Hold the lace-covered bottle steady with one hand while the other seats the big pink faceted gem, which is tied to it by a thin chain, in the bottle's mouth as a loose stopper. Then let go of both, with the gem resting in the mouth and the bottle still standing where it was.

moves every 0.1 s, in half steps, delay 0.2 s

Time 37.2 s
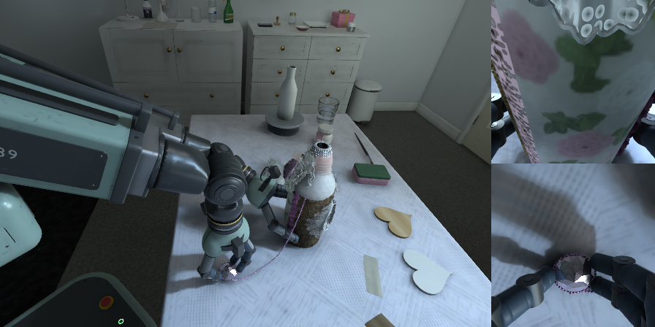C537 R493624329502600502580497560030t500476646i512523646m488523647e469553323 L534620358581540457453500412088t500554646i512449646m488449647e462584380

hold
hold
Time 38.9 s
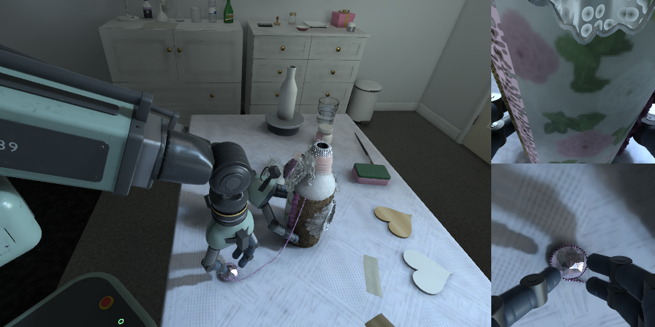C537 R496618330502600502581497558021t500481645i512519646m488518646e472547324 L534620358581540457453500412088t500554646i512449646m488449647e462584380

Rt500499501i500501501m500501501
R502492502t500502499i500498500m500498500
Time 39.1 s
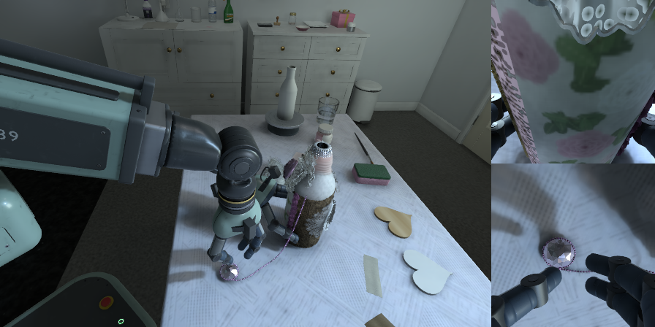C537 R498613331502600502582497557021t500481645i512519646m488518646e474544324 L534620358581540457453500412088t500554646i512449646m488449647e462584380

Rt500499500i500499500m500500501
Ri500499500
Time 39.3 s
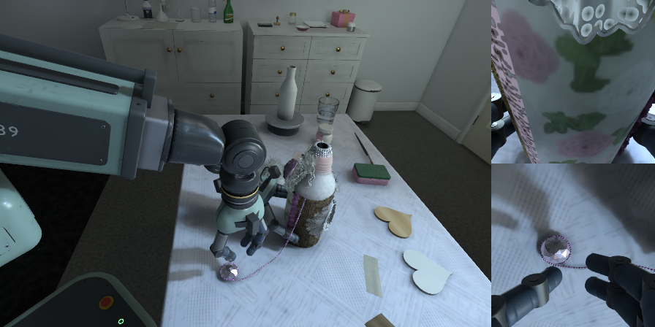C537 R499612331502600502582497557020t500481645i512519646m488518646e474543325 L534620358581540457453500412088t500554646i512449646m488449647e462584380

R498500500t500490500i500508500m500509500
R492506500t500488501i500511501m500512500
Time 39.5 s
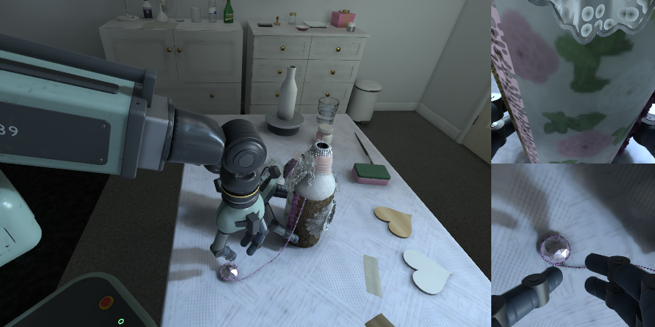C537 R499612331502600502582497557020t500481645i512518646m488518647e474543325 L534620358581540457453500412088t500554646i512449646m488449647e462584380

R486514498500498500500i500510500
R482522495
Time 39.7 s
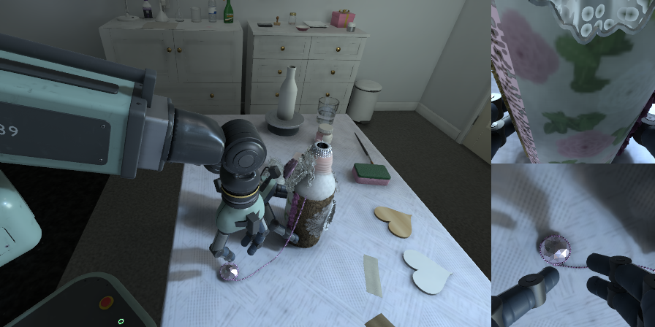C537 R498612331502600502582497557033t500474645i512524646m488524647e474543325 L534620358581540457453500412088t500554646i512449646m488449647e462584380

R480530493498496500500t500498500i500502500
R480536493498496500500
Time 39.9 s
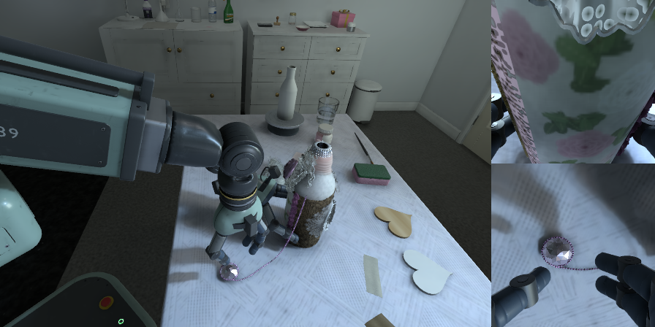C537 R497614331502600502582497557041t500470646i512528647m488529647e473544324 L534620358581540457453500412088t500554646i512449646m488449647e462584380

R482540495
R484536495500498500500
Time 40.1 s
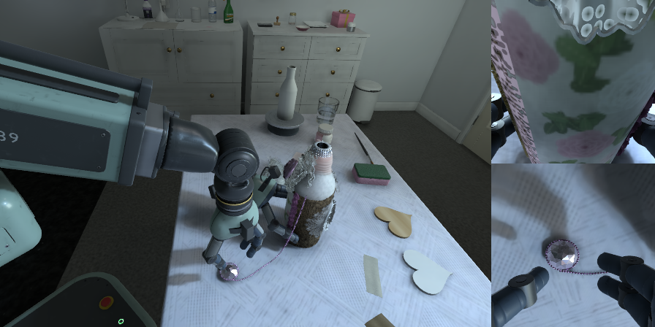C537 R496617330502600501581498558043t500469646i512530647m488530647e472547324 L534620358581540457453500412088t500554646i512449646m488449647e462584380

R488532498500498500500
R492526498
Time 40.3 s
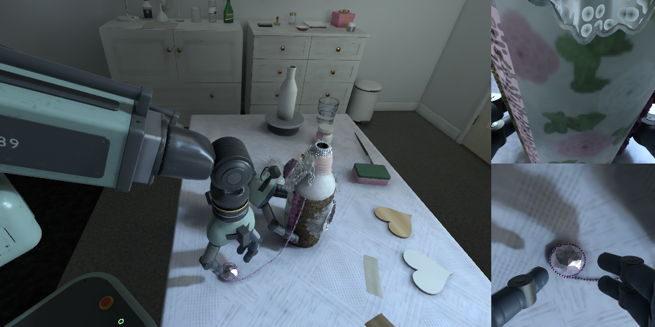C537 R494621330502600501581498559043t500469646i512530647m488530647e471549324 L534620358581540457453500412088t500554646i512449646m488449647e462584380

R496520500
hold
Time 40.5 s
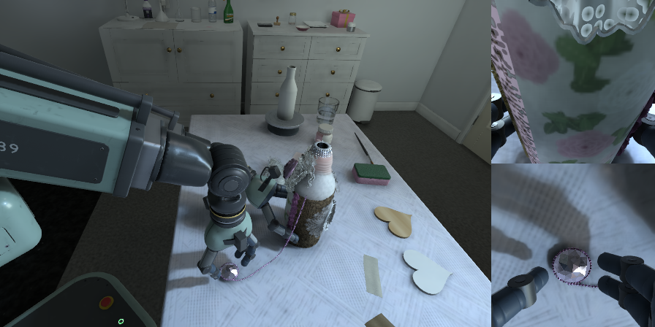C537 R494622330502600501581498559043t500469646i512530647m488530647e470550323 L534620358581540457453500412088t500554646i512449646m488449647e462584380

hold
hold
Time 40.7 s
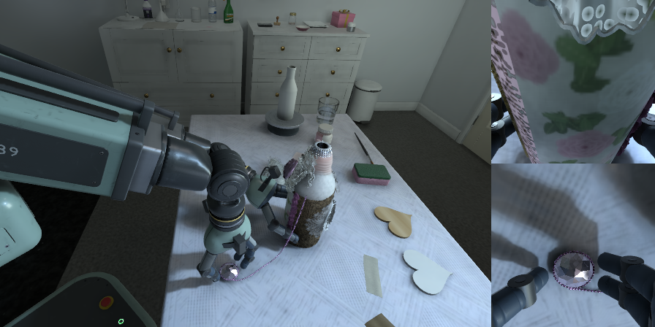C537 R493624329502600501581498559043t500469646i512530647m488530647e470552323 L534620358581540457453500412088t500554646i512449646m488449647e462584380

hold
R498500500
R498506500
R498510500
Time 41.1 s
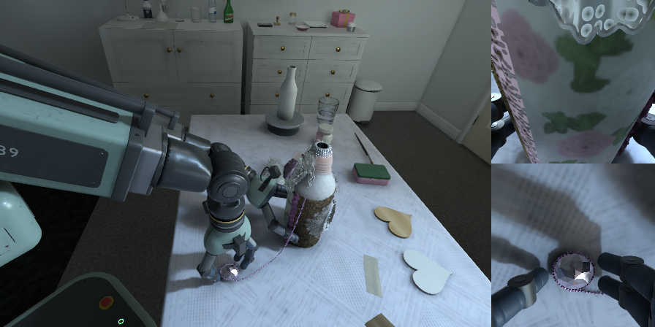C537 R493625329502600501581498559043t500469646i512530647m488530647e470553323 L534620358581540457453500412088t500554646i512449646m488449647e462584380

R500510500
R500506500
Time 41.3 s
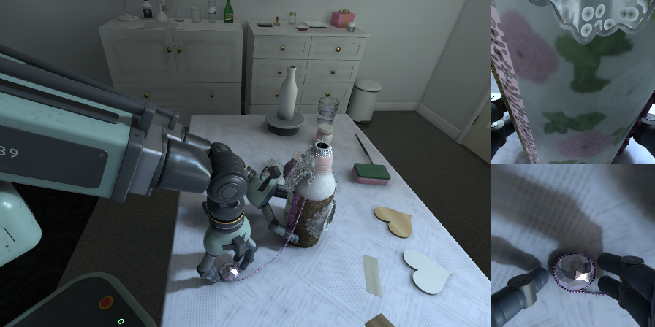C537 R493626329502600501581498559043t500469646i512530647m488530647e470553323 L534620358581540457453500412088t500554646i512449646m488449647e462584380

hold
Rt500508500i500492500m500491500
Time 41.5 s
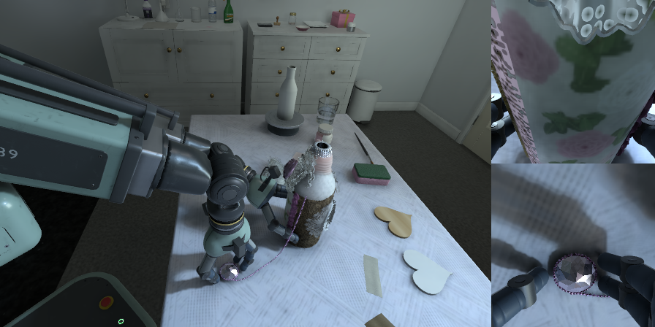C537 R493626329502600501581498559043t500470645i512530647m488530647e470554323 L534620358581540457453500412088t500554646i512449646m488449647e462584380

R500502502t500502500i500498500m500498500
Rt500506499i500496499m500495499
R502500502t500507499i500497499m500496499
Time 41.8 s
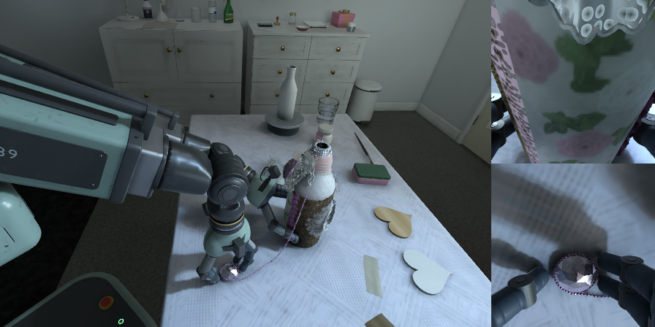C537 R493626329501600501581498559038t500471646i512526647m488526647e470554323 L534620358581540457453500412088t500554646i512449646m488449647e462584380

Rm500496499
hold
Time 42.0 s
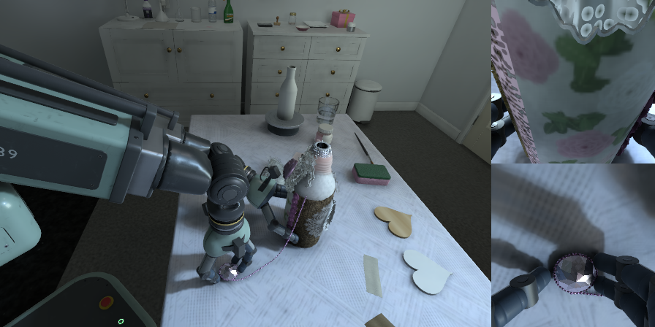C537 R493626329501600501581498559037t500472645i512526646m488526647e470554323 L534620358581540457453500412088t500554646i512449646m488449647e462584380

Rt500504499i500497499m500497499
Ri500497500
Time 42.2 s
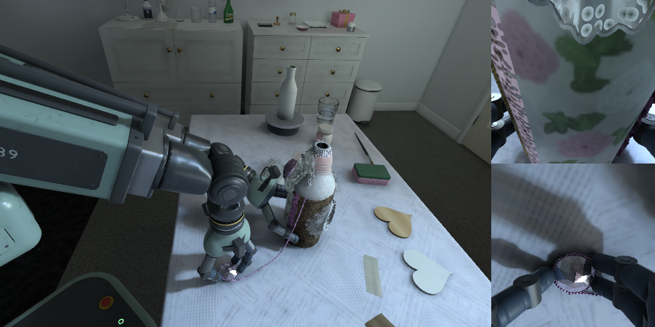C537 R493626329501600501581498559031t500475645i512524646m488524646e470554323 L534620358581540457453500412088t500554646i512449646m488449647e462584380

hold
hold
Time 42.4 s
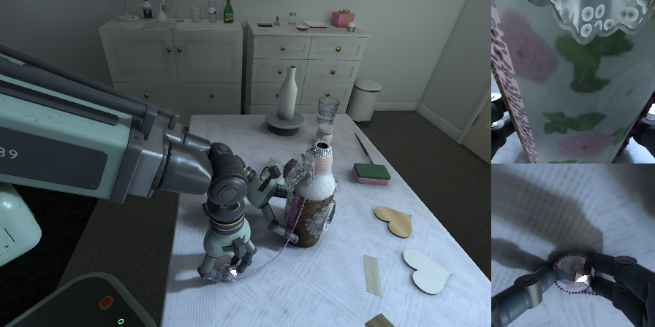C537 R493626329502600501581498559031t500476645i512523646m488523646e470554323 L534620358581540457453500412088t500554646i512449646m488449647e462584380

hold
R500498502t500503500
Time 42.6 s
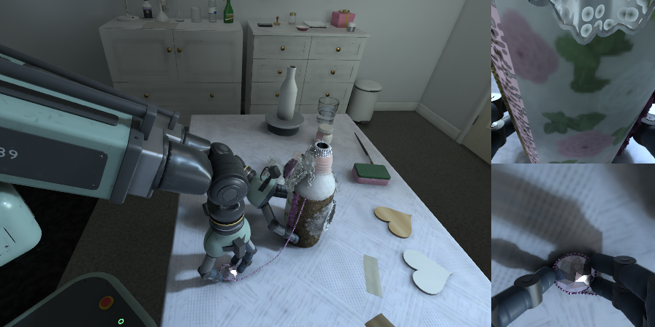C537 R493626329502600501581498559030t500476645i512523646m488523646e470554323 L534620358581540457453500412088t500554646i512449646m488449647e462584380

Rm500498500
R500496502t500502500i500499500
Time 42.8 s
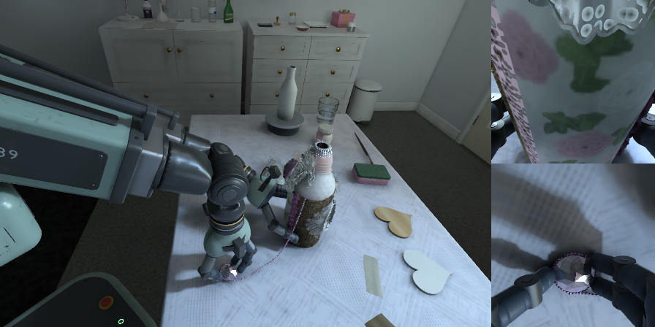C537 R493626329502600501581498559030t500476645i512523646m488523646e470554323 L534620358581540457453500412088t500554646i512449646m488449647e462584380

hold
R498496502i500498500
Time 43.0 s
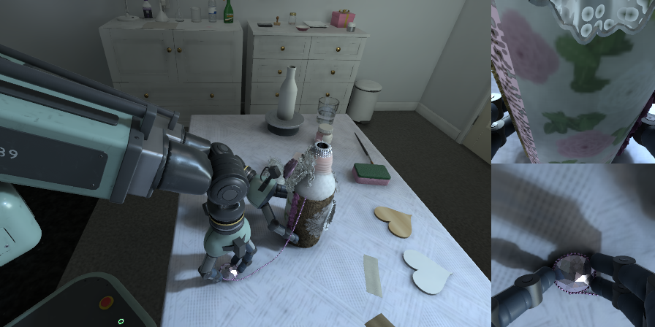C537 R493626329502600501581498559031t500475645i512523646m488523646e470554323 L534620358581540457453500412088t500554646i512449646m488449647e462584380

R498494500t500503499
R498492500
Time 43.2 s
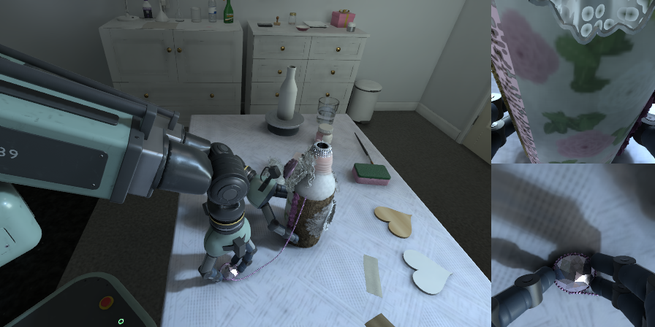C537 R493626329502600501581498559031t500475645i512523647m488523646e470554323 L534620358581540457453500412088t500554646i512449646m488449647e462584380

R500490500
R500490502i500498499
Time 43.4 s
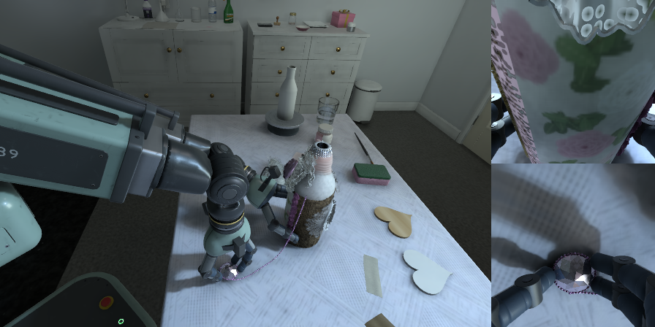C537 R493625329502600501581498559030t500476645i512523647m488523646e470553323 L534620358581540457453500412088t500554646i512449646m488449647e462584380

hold
hold
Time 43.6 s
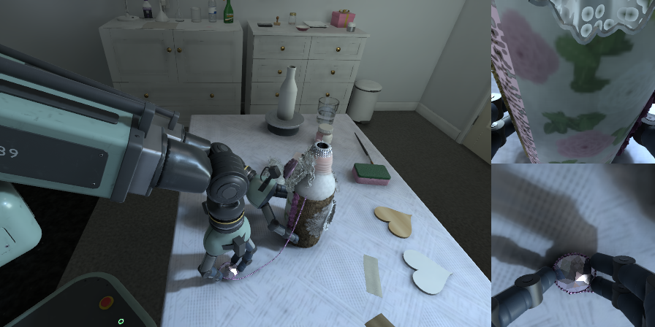C537 R493625329502600501581498559030t500476645i512523647m488523646e470553323 L534620358581540457453500412088t500554646i512449646m488449647e462584380

hold
R504496502
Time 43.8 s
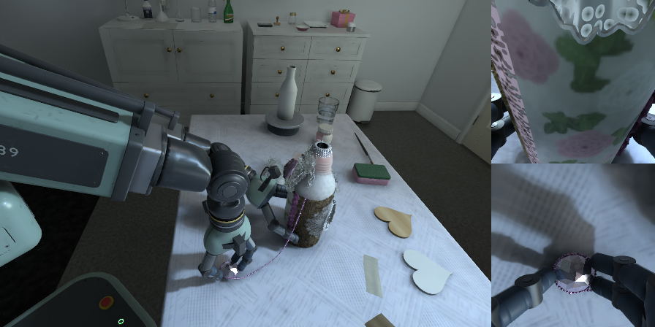C537 R493624329502600501581498559030t500476645i512523646m488523646e470552323 L534620358581540457453500412088t500554646i512449646m488449647e462584380

R512492504
R526488509
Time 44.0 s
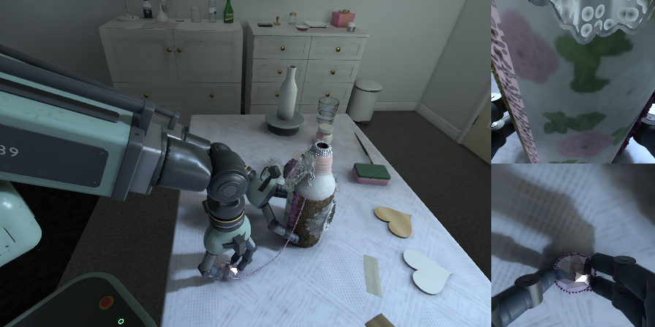C537 R493624329502600501581498559030t500476645i512523646m488523646e470552323 L534620358581540457453500412088t500554646i512449646m488449647e462584380

R538486511
R538486513
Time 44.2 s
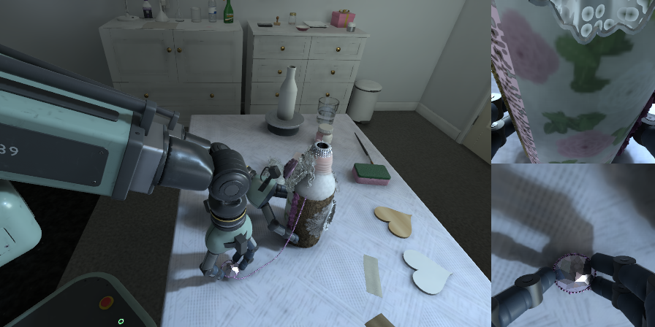C537 R495624330502600501581498559030t500476645i512523646m488523646e472552324 L534620358581540457453500412088t500554646i512449646m488449647e462584380

R532488511
Li500510500m500511500
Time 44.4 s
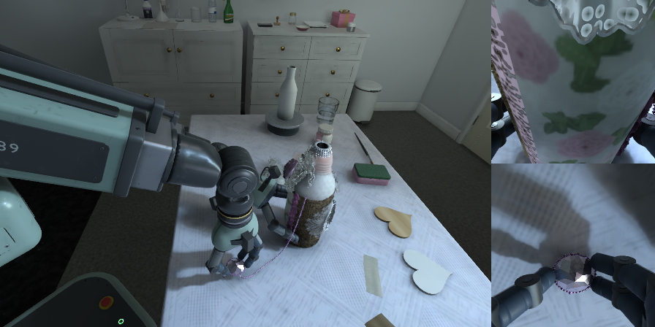C537 R498623331502600501581498559030t500476645i512523646m488523646e473552324 L534620358581540457453500412088t500554646i512449646m488449647e462584380

R508494504
hold
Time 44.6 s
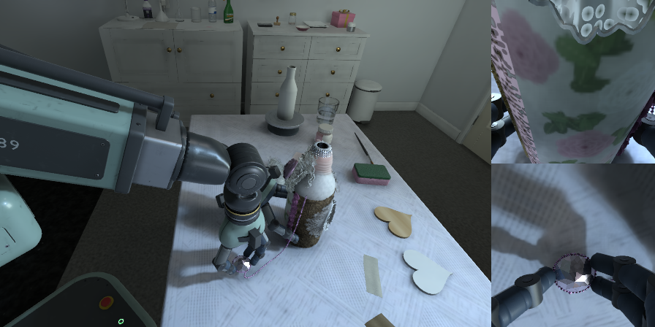C537 R500622331502600501581498559030t500476645i512523646m488523646e476551325 L534620358581540457453500412088t500554646i512449646m488449647e462584380

hold
hold
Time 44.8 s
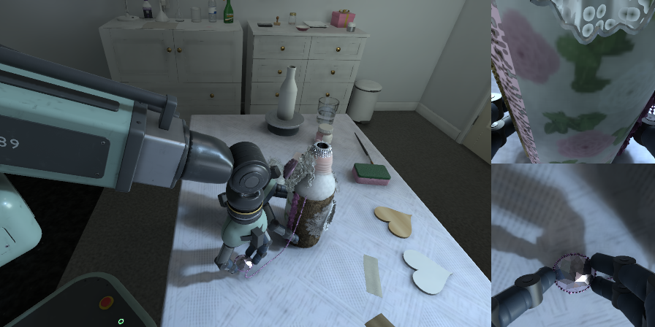C537 R501622332502600501581498559030t500476645i512523646m488523646e477551325 L534620358581540457453500412088t500554646i512450646m488449647e462584380

hold
R500488500500502500500
R502476500
R504460502500506500500
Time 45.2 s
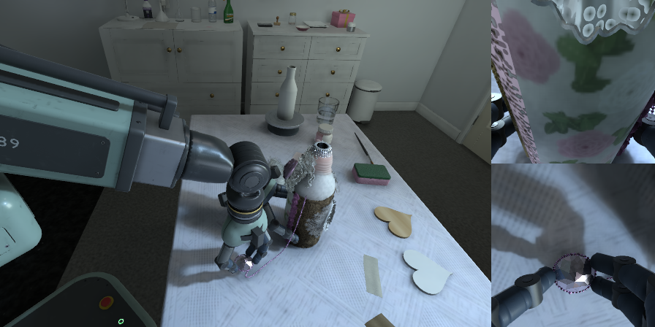C537 R501621332502600501581498559030t500476645i512523646m488523646e477551325 L534620358581540457453500412088t500554646i512450646m488449647e462584380

R504446502500506500500
R506428504500508500500
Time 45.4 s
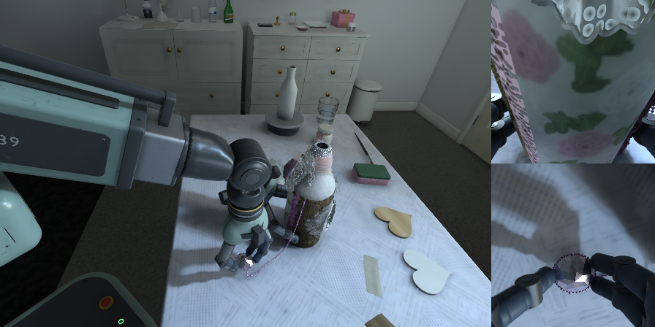C537 R501619332502600501581498558030t500476645i512523646m488523646e477549325 L534620358581540457453500412088t500554646i512450646m488449647e462584380

R508416504500510500500
R510406504500510500500
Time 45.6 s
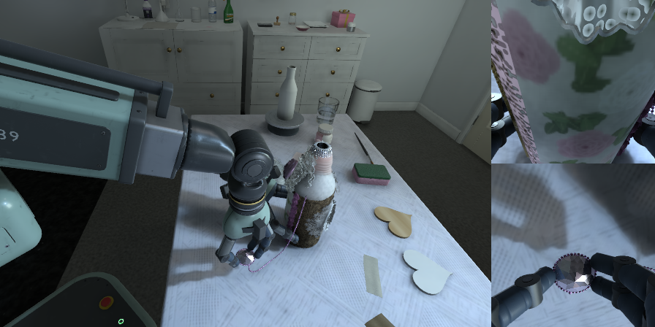C537 R502614332502600501583498556030t500476645i512523646m488523646e477545325 L534620358581540457453500412088t500554646i512450646m488449647e462584380

R514400504500510500500
R518396505500512500500
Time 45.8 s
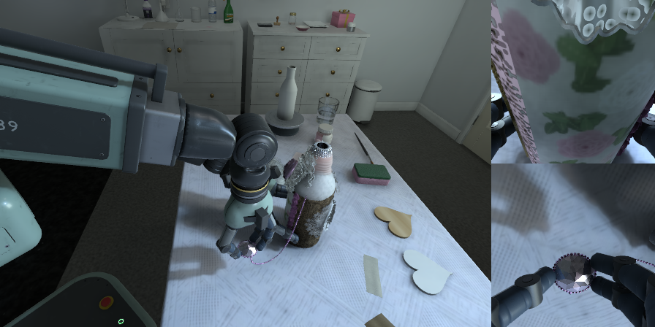C537 R503606332502600501584498554030t500476645i512523646m488523646e478539326 L534620358581540457453500412088t500554646i512450646m488449647e462584380

R520396507500514500500
R524396507500514500500
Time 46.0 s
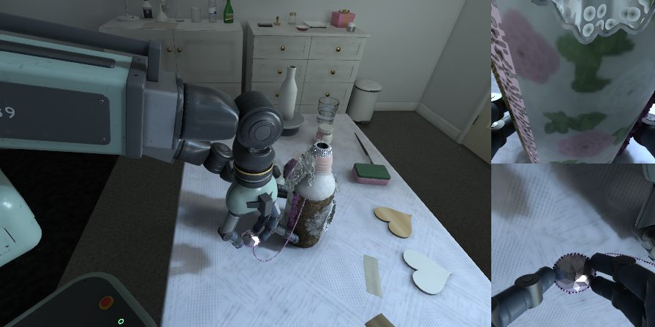C537 R504600332502600501585498552030t500476645i512523646m488523646e478536326 L534620358581540457453500412088t500554646i512450646m488449647e462584380

R526398507500514500500
R528398507500512500500
